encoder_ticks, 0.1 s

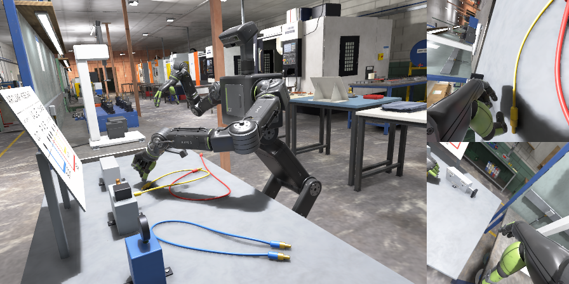R joints 2 66 55 130 -95 116 -158, 289 -423 254, 0 0 -100, 100 0 0, 96, tips 15 -12 123, 21 106 124, 4 106 125, -13 107 122, -28 104 102. L joints 67 34 -76 87 82 -43 -60, 574 54 26, 51 -5 -86, 8 100 -1, 14, tips 17 -26 106, 17 -67 108, 6 -44 74, -10 -40 66, -21 -39 60. Torso joints 404. Base. Camera 747 1100 420, -42 -87 -25, -89 45 -7
2076,2796,2670,3528,970,3366,245,96,15,-12,123,21,106,124,4,106,125,-13,107,122,-28,104,102,2813,2437,1180,3034,2986,1555,1370,14,17,-26,106,17,-67,108,6,-44,74,-10,-40,66,-21,-39,60,404,0,0,2048

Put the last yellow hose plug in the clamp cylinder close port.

2076,2795,2671,3528,970,3367,245,96,15,-12,123,21,106,124,4,106,125,-13,107,122,-28,104,102,2814,2430,1185,3016,3006,1550,1340,14,17,-26,106,17,-67,108,6,-44,74,-10,-40,66,-21,-39,60,404,0,0,2048
